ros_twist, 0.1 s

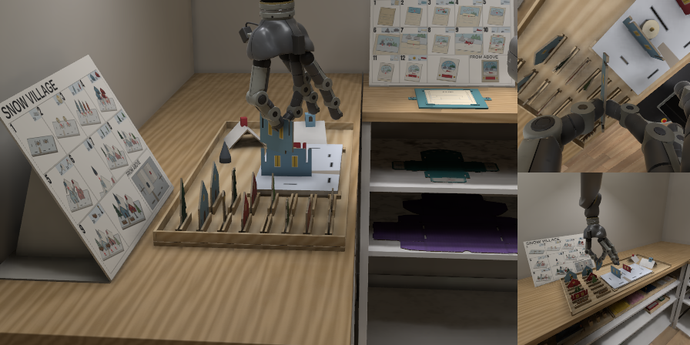R 587 110 168, -3 -2 -100, -78 -63 3, 0, tips 0 -10 175, 30 96 176, 0 9 177, -30 99 175. Base. Camera 525 1552 531, 7 -95 -31, -100 -7 -2

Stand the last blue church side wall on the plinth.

twist: {linear: {x: -0.025, y: -0.170, z: 0.012}, angular: {x: -0.03, y: 0.06, z: 0.67}}
gripper: {position: 0.000}
thumb: {thumb_x: 0.000, thumb_y: 0.000, thumb_z: 0.000}
index: {index_x: 0.000, index_y: 0.000, index_z: 0.000}
middle: {middle_x: 0.000, middle_y: 0.000, middle_z: 0.000}
ring: {ring_x: 0.000, ring_y: 0.000, ring_z: 0.000}
cmd_vel: {linear: {x: 0.000, y: 0.000}, angular: {z: 0.00}}
